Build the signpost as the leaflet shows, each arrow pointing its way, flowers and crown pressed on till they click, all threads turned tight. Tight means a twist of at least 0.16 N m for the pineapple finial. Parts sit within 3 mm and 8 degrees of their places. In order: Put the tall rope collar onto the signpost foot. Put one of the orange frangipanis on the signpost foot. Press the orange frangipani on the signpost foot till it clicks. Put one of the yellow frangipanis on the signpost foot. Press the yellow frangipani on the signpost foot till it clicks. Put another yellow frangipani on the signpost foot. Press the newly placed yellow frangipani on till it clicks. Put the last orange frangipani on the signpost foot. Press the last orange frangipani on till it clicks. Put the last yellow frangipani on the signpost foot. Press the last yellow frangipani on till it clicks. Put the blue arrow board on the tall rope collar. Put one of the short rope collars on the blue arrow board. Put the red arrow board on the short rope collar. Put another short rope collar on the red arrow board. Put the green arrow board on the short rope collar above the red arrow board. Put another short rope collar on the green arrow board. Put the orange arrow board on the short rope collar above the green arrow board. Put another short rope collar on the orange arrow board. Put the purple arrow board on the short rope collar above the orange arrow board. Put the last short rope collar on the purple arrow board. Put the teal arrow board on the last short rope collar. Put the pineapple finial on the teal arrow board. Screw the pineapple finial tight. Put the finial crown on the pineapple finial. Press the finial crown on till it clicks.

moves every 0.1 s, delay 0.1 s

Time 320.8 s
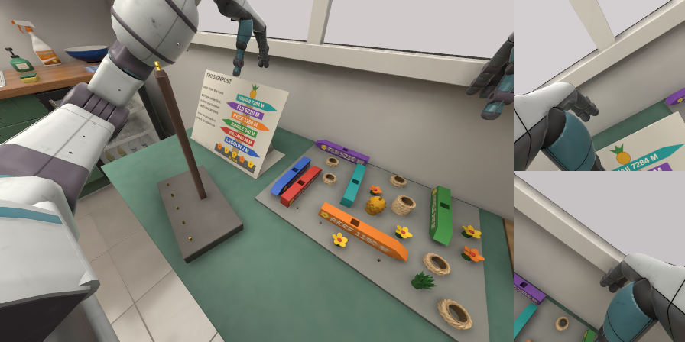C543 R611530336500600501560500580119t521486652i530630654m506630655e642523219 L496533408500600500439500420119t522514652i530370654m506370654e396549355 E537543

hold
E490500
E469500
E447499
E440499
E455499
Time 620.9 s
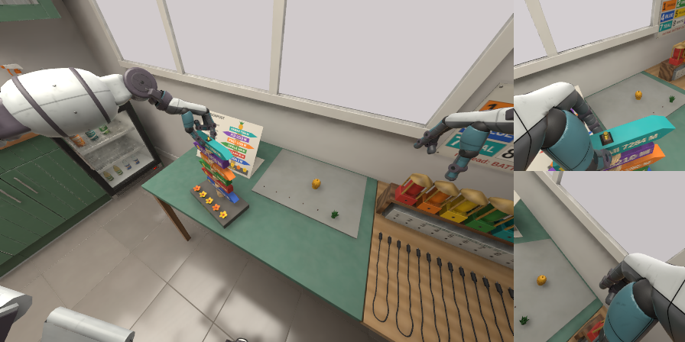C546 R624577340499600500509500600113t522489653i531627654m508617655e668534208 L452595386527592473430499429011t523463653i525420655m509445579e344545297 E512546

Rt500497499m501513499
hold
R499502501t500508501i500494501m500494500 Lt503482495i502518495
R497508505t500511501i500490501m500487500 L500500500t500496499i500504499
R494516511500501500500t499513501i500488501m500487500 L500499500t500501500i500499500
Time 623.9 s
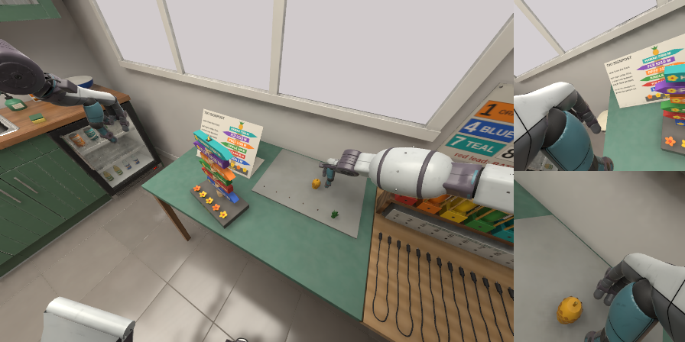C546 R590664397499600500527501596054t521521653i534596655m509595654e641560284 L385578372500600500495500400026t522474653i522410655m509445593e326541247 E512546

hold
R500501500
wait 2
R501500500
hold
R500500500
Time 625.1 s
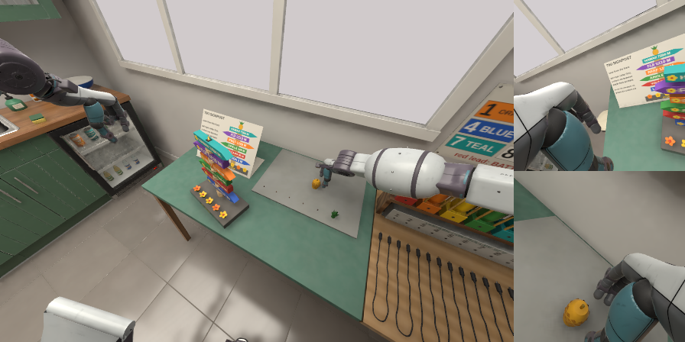C546 R585666399498600500527501596054t521521653i534596655m509595654e638562287 L385578372500600500495500400026t522474653i522410655m509445593e326541248 E512546

R487515505e489509509
R495513500
hold
hold
hold
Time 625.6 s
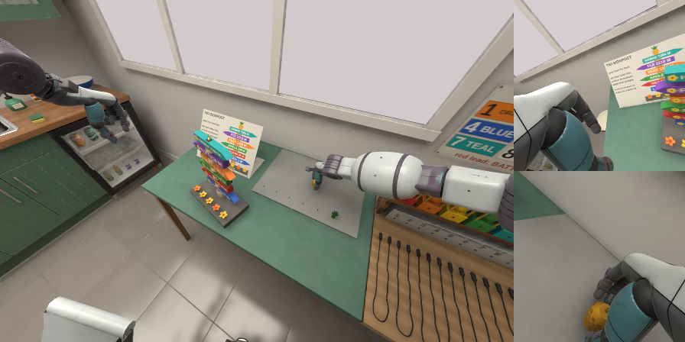C546 R578673401499600500527501596054t521521653i534596655m509595654e633566291 L385578372500600500495500400026t522474653i522410655m509445593e326541248 E512546

R500501500
hold
R500500501
R500500501
R500499501
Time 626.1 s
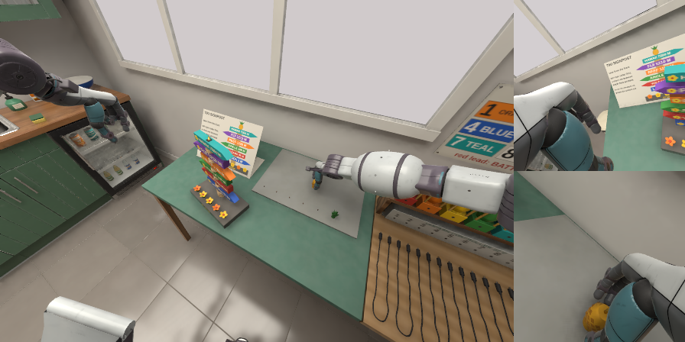C546 R579673401498600500527501596054t521521653i534596655m509595654e633566291 L385579373500600500495500400026t522474653i522410655m509445593e326541248 E512546

hold
hold
hold
R500502499t500502500i500498500m500498500
Rt500504500i500495500m500496500
R500502499t500504500m500496500
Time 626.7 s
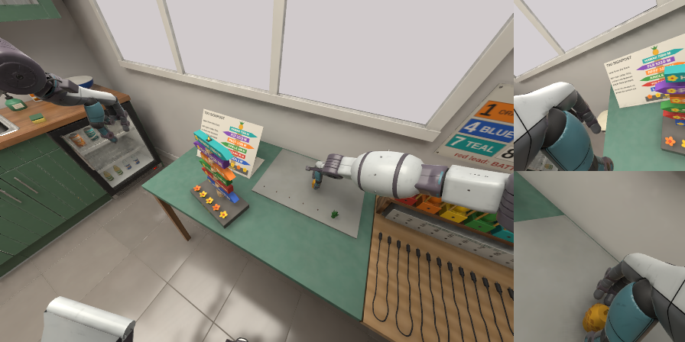C546 R579673401498600500527501596052t521522653i534595655m509594654e633566291 L385579373500600500495500400026t522474653i522410655m509445593e326541248 E512546

R500502499t500504500i500495500m500496500
R500503499t500503500i500495500m500496500
R500503500t500503500i500495500m500496500
Rt500503500i500495500m500496500
Rt500503500i500495500m500501500
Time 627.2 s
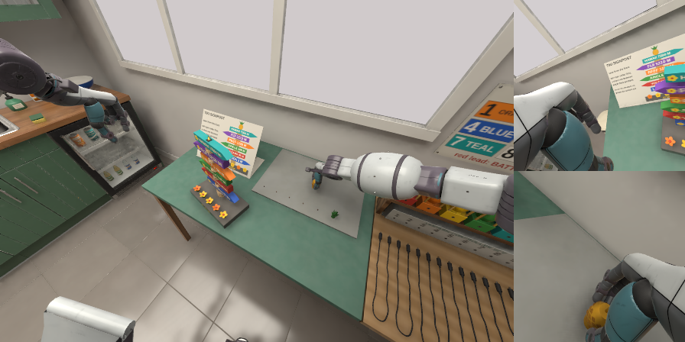C546 R579674401499600500527501596041t522527653i533587655m509589654e633567291 L385579373500600500495500400026t522474653i522410655m509445593e326541248 E512546

Rt500504500i500495500
Rt500499500i500499500m500500501
Rt500503500i500499500m500497500
Rt500506499i499497499m500495499
R500500499
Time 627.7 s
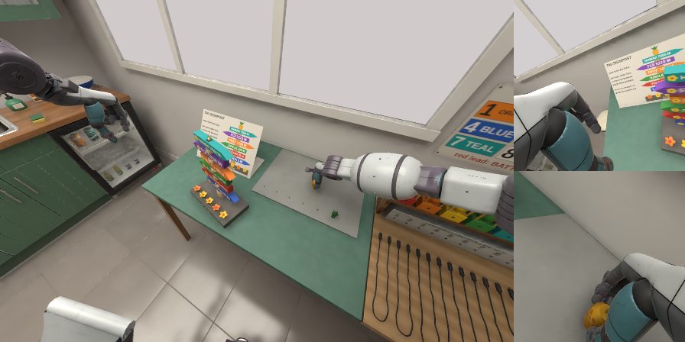C546 R579674401498600500527501596037t522529653i534584655m509587655e633567291 L385579373500600500495500400026t522474653i522410655m509445593e326541248 E512546

R500500498t501507499i499496499
Rm500497499
Rt501509498i500495499m500495499
hold
hold
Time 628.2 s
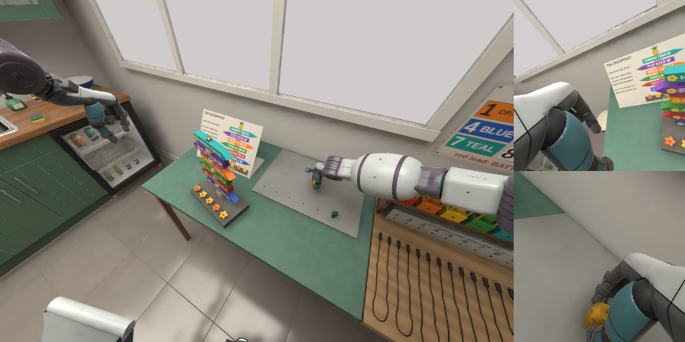C546 R578674400498600500527501596035t522530653i533583655m509586654e633567291 L385578373500600500495500400026t522474653i522410655m509445593e326541248 E512546

R500492500
R499482500
R494469500500497500500e505481500
R485462500500494500500e504476501
R473461500500489500500t501509499i499495499e501477504
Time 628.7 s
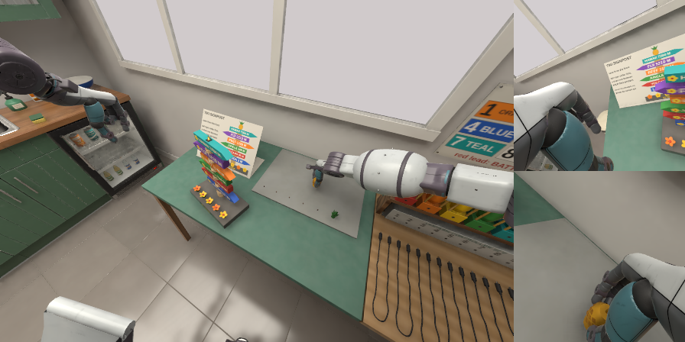C546 R577665400499600500524500597034t522530653i534583655m509586654e635560290 L385578373500600500495500400026t522474653i522410655m509445593e326541248 E512546

R462466498499485500500t501511498i499494498m500495498e497480507
R456469498499483500500t501509499i499495499m500496499e494481510
R455468500500482500500t501510498i499494499m500495499e492479511
R456469499500482500500t501512498e490479512
R456468498499482501500t501513497i499493498m500494498e489479512
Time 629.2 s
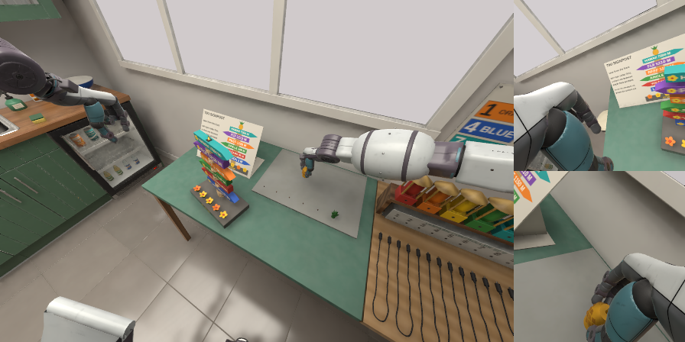C546 R558648399499600500498500600034t522530653i534582655m509586654e633551294 L385579372500600500495500400026t522474653i522410655m509445593e326541248 E512546

R456468498499482501500e487479513
R456469499500482501500e485480513
R455469499500482501500e484480514
R456468499499483501500
R456470498499483500500
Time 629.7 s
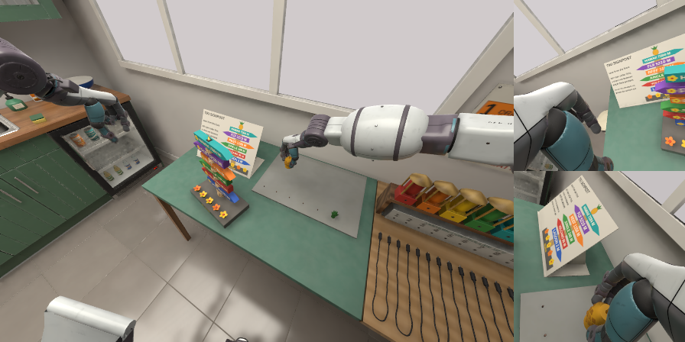C546 R533631399499600500465500594034t522530653i533582654m509586654e626540302 L385579373500600500495500400026t522474653i522410655m509445593e326541248 E512546

R456467499500482500500
R456468499500482501500t501511498i499495499m499495499e478485514
R455469498499482501500t501512498i499494499
R455469499499482501500t501513497m500494498
R455470499500482501500m500494498
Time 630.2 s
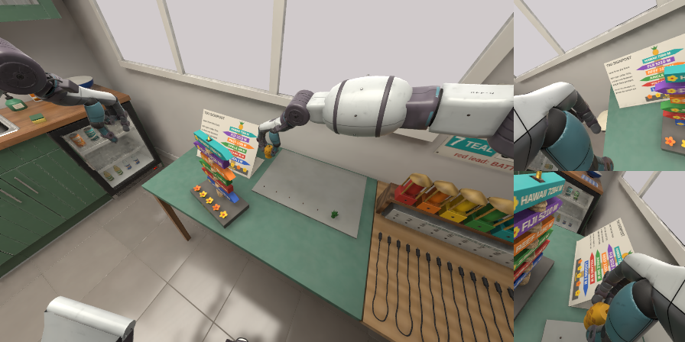C546 R506612398500600499433501574034t522530653i533583655m509586655e611532312 L385579373500600500495500400026t522474653i522410655m509445593e326541248 E512546

R456469499500483500500e473497515
R457468499500483500500e470496516
R456468498500482501500e469499516
R456470498499482501500e466501516
R455469499500482500500
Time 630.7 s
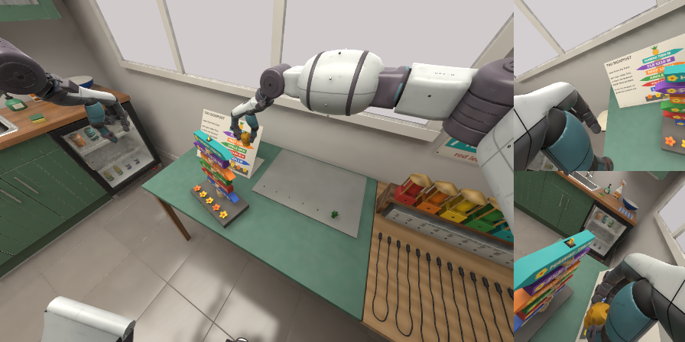C546 R482595396500600499412500548034t522530653i533583655m509586655e595531320 L385579372500600500495500400026t522474653i522410655m509445593e326541248 E512546

R456468499500483500500
R458472498500484500500
R461474498500485500500e459497511
R471480499500488500500e467496508
R481486500500492500500e478497504
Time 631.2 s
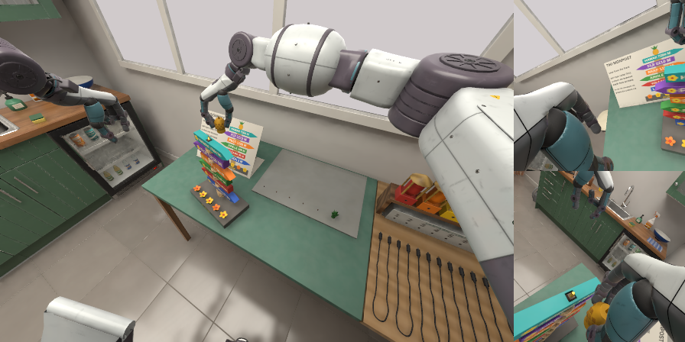C546 R460579395500600499402501518034t522530653i533583655m509586655e574530326 L386579373500600500495500400026t522474653i522410655m509445593e326541248 E512546

R492494500
R498497500t501510498m500495498 L501499500
Rt501509499i500494499m500496499
Rt501508499i500495499
R500499499
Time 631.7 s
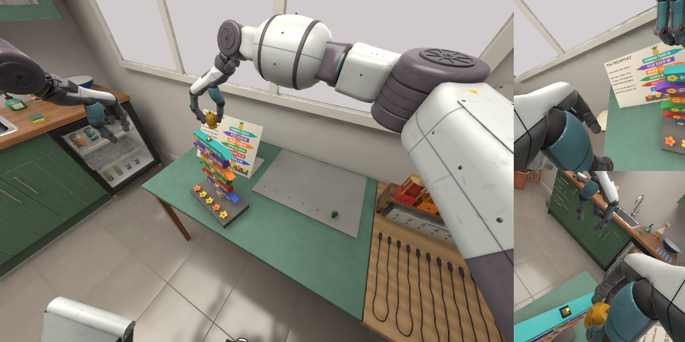C546 R456577395500600499401501514034t522530653i534582655m509586654e571530327 L385578372500600500495500400026t522474653i522410655m509445593e326541248 E512546

R498499494
R497500487
R497500480
R496500477
R496501479t501510498e509496497
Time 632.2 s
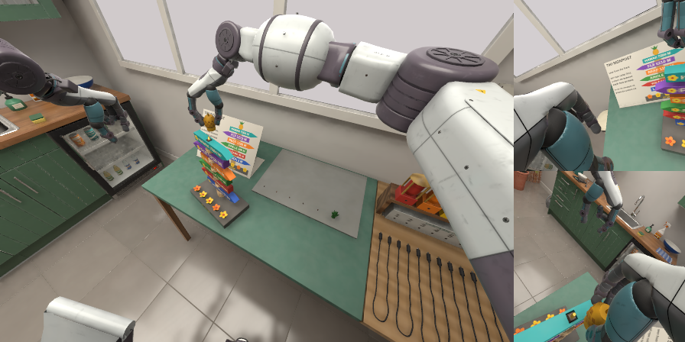C546 R455577390500600499401501514034t522530653i534582655m509586655e574529326 L385579372500600500495500400026t522474653i522410655m509445593e326541248 E512546

R497504483t501511497i499494498m500495498e507497498
R498507491t501512497e505501499
R499510497t500509499i499495499m500496499e502505500
R499509500e501505500
R500506500e500503500
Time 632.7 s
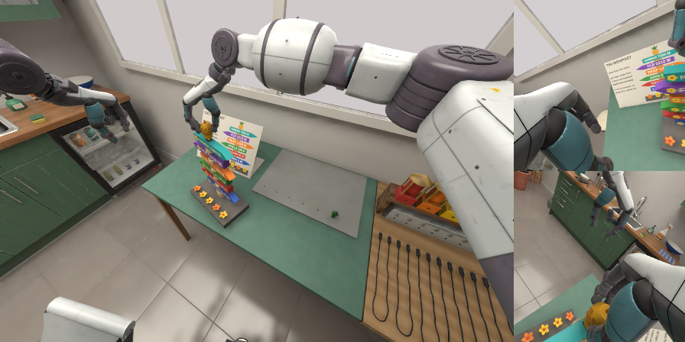C546 R454580383500600499401501514034t522530653i534582655m509586654e577529326 L385579372500600500495500400026t522474653i522410655m509445593e326541248 E512546

R500504499t501509498e500503500
R500501500e500501500
Re500501500
hold
R500501500500501500500t501511498m500495499
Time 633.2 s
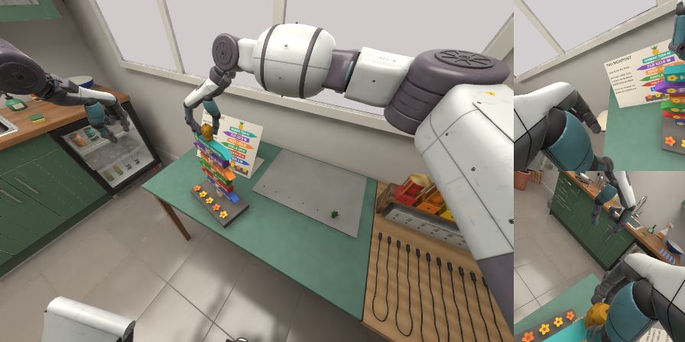C546 R454581383500600499401500514034t521530653i534582655m509586655e577530326 L385579373500600500495500400026t522474653i522410655m509445593e326541248 E512546

R500501500500510500500t501509498m500496499
R500501500500520500500t502510498i499495498e509477495
R500500500500527500500t502512497i499494498m500495498
R500500500500530500500t502513497m500494498
R500500500501532500500e497456490
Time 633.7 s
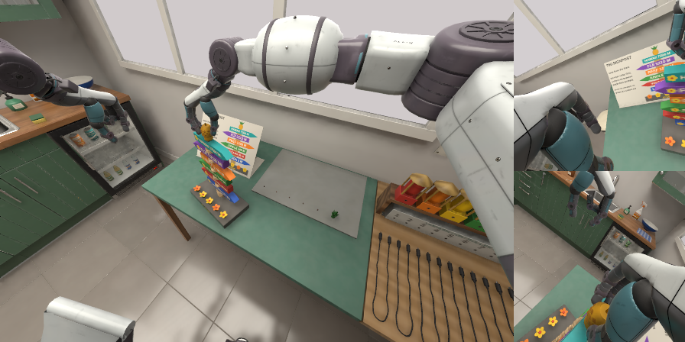C546 R453581383500600498410501544034t522530653i534582654m509586654e579521324 L385579372500600500495500400026t522474653i522410655m509445593e326541248 E512546

R501500500501532500500
R501500500501532500500e491477496
R501500500501533500500e492504504
R501500501501538499500e489527511
R501500501500544499500e478526512
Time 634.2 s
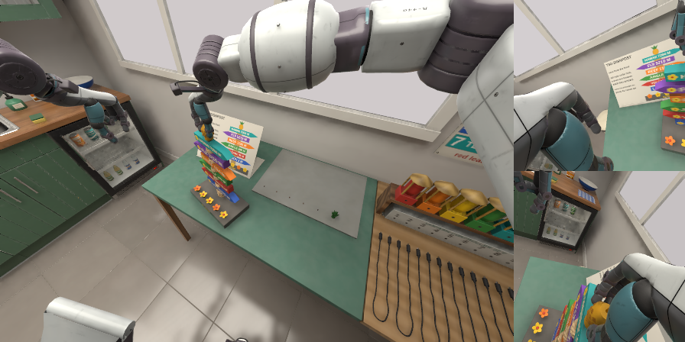C546 R453581383499600499459501591034t522531653i534583655m509587655e575512323 L385578372500600500495500400026t522474653i522410655m509445593e326541248 E512546

R501500501500548499500
R501500500501549498500e457507508
R501499500501549498500e454520509
R502499500501549498500
R502499499500541498500
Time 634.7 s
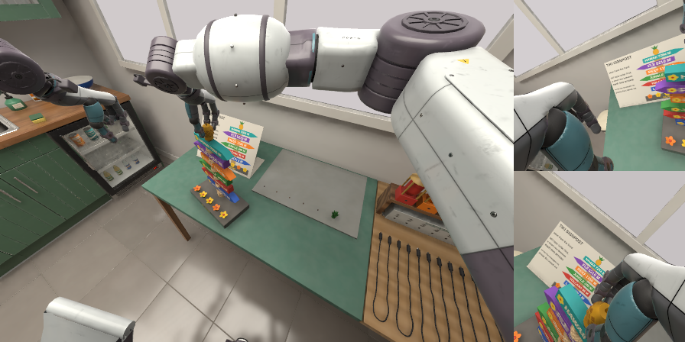C546 R454582384497600500539501592034t524531653i534583655m509586654e559519327 L385579372500600500495500400026t522474653i522410655m509445593e327541248 E512546

R502499499500530498500t498512498i498492498
R502499498500517498500
hold
R502499498500501499500
hold
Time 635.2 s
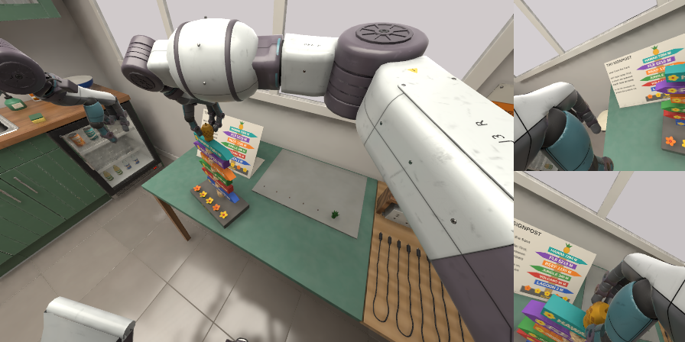C546 R454582384499600501571500570034t524530653i534583655m509586654e544522328 L385579372500600500495500400026t522474653i522410655m509445593e326541247 E512546

Rt498510498i499493499m500495499
R500499498500501500500t499504499i500497499m500498499
R497499499t500499500i500500499m500500499
R497499499500492500500i500501500m500501500
R498499499500479500500e518494499
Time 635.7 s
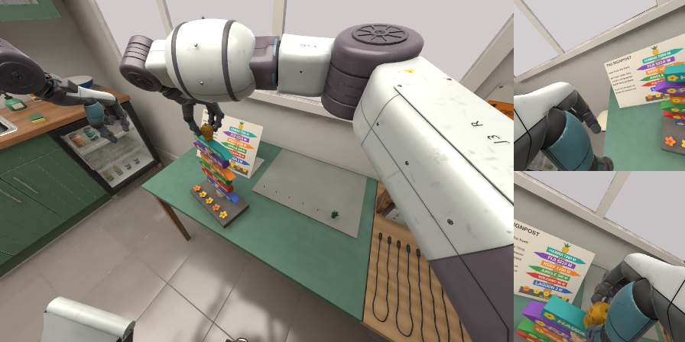C546 R453582384499600501571500570036t523530653i535584654m509588654e543523328 L385578372500600500495500400026t522474653i522410655m509445593e326541248 E512546

R500500499499464500500t500499500i500501500m500501500
R501500499499452501500t500497500i499502500m500501500e551497498
R502502498499447501500t500495500i499506500m500504499
R503500499500447501500t499496500i500506500m500504499e555511495
R503499500500451502500t498497500m500503500e548506493
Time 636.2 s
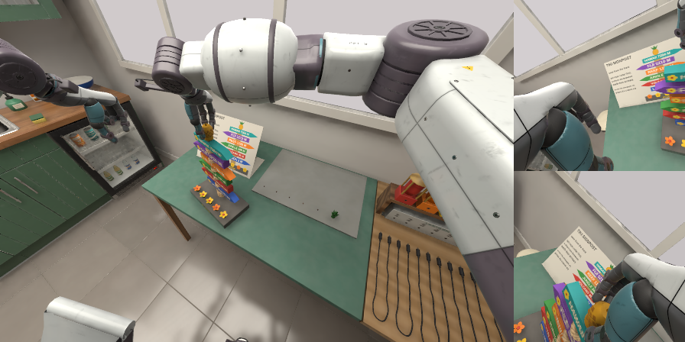C546 R453582384501600499491501600045t523526653i534589655m509592654e567523327 L385579373500600500495500400026t522474653i522410655m509445593e326541248 E512546

R502499499499455502500i500502500m500500501e537488491
R501500499499457502500m500499500e526480490
R501498500499461502500e518488493
R501498500499465502500e513508498
R502502501498467502500
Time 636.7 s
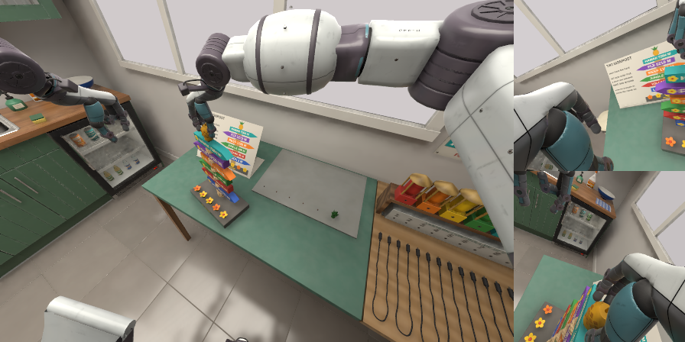C546 R454582383501600499424501565047t522524653i534591655m509592654e580518324 L385579373500600500495500400026t522474653i522410655m509445593e326541248 E512546

R502500502499467502500
R501501501499466501500
R500501500499465501500e487533507
R499500500499463501500
R499500500499461500500
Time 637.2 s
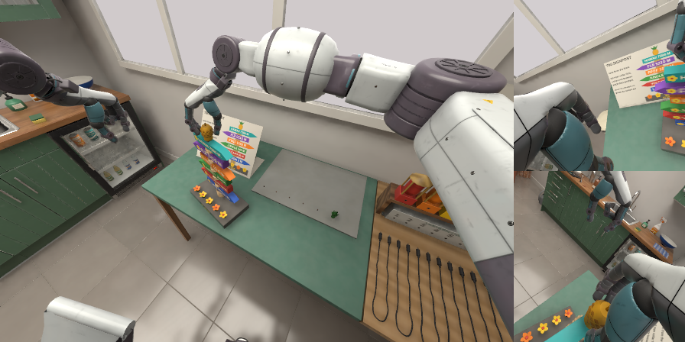C546 R454581383500600500400500506047t522524653i534591655m509592654e576536326 L385578373500600500495500400026t522474653i522410655m509445593e326541248 E512546

R499501500499460500500e460519509
R499500501499464500500e460505507
R499500501499471499500e464492505
R499500500499483499500
R500499499
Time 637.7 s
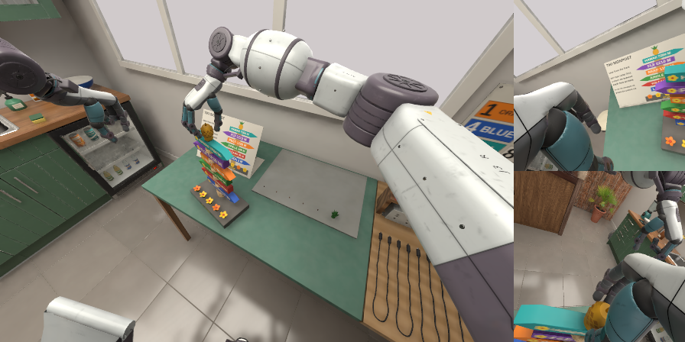C546 R454582383500600500412500452047t522524653i534591655m509592654e561540329 L385579372500600500495500400026t522474653i522410655m509445593e326541248 E512546

hold
hold
hold
hold
R499500501
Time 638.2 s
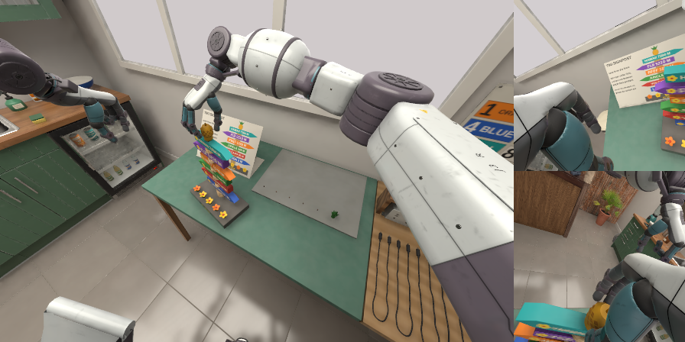C546 R454582383501600499413500451047t522524653i534591655m509592654e559539329 L385578372500600500495500400026t522474653i522410655m509445593e326541248 E512546

R499500501
hold
hold
R501500501t500502500i500498500m500499500
R501501501500502500500t500505500i500495500m500495500e502496500
R500501501500503500500i500495500
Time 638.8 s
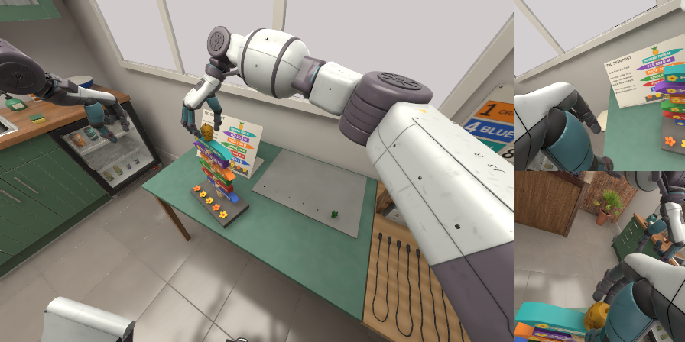C546 R454581384501600499413500451047t522524653i534591655m509592654e558539329 L385578372500600500495500400026t522474653i522410655m509445593e326541248 E512546

R500499500500503500500t499504500i500494500m500496500
R500500500500503500500t499504500i500494500m500501500
R501500500500505500500t500499500i500498500
R501500500500513500500t501504499i500498499m500498499
R500500500500522500500t501509498i499496499m500495499
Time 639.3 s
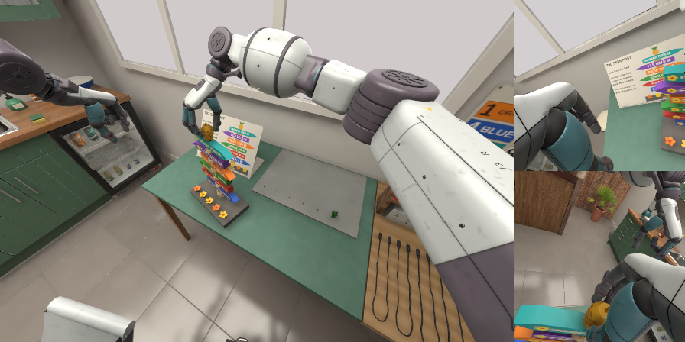C546 R454582384501600499410501457038t521529653i534585655m509589654e561538329 L385579373500600500495500400026t522474653i522410655m509445593e326541248 E512546

R500500499501532500500t501511498i499495499m499493499e534486494
R500500499501539501500t501511498i499494499e538475491
R500500499501539501500
R500500499501536501500t501512497i499492498m500494498e522464491
R499500500501535501500t502512498
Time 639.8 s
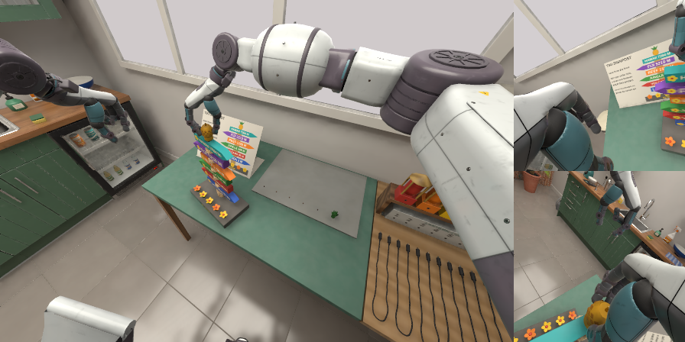C546 R454582384501600498401502515034t521531653i534584655m508587654e576528326 L385579373500600500495500400026t522474653i522410655m509445593e326541248 E512546

R499500500501534501500e503454490
R499499500501532501500
R499499500501531500500
R499500500501532500500e487476495
R498500500501534500500e489502503
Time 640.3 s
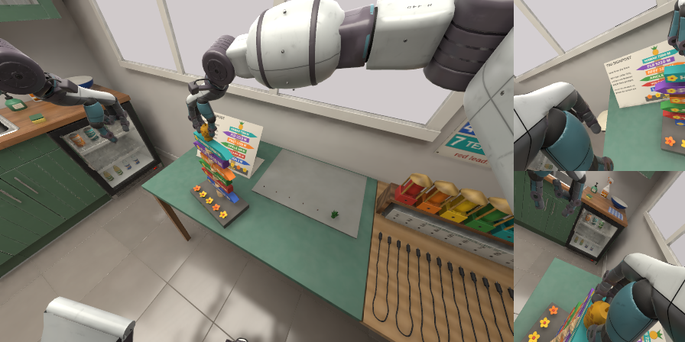C546 R453582383500600498428501570034t521531653i534584655m509586654e576505321 L385578372500600500495500400026t522474653i522410655m509445593e326541248 E512546

R498500500501536500500e489522509
R498500501501540500500e480525512
R497499501501546499500
R496499501501549498500e455513510
R496499501501549498500e453530512 L498500499500499500500
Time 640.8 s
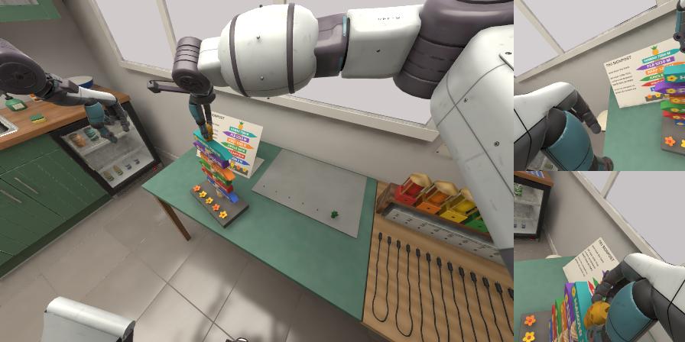C546 R453582383497600498494502600034t521531653i534583654m509586654e566511324 L385579372500600499495499400026t522474653i522410655m509445593e325541248 E512546

R497500501500543498500e455526509
R498500501500534498500t505513497i499495499
R497499500501522498500 L500499501
hold
R498500500500502499500
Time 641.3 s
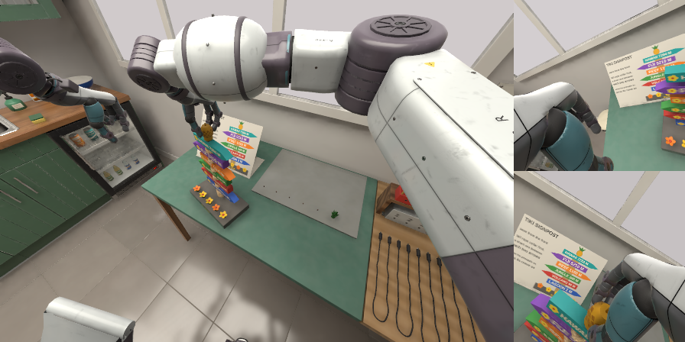C546 R453582384498600501560501580034t520531653i534583654m509587654e548520328 L385578372500600499496499400026t522474653i522410655m509445593e326541248 E512546

hold
hold
R498500500499501499500t502506499i499497499m500496499
Rt499500500i500500501m500500501
R498500500500491500500t500499500i500501500m500501500
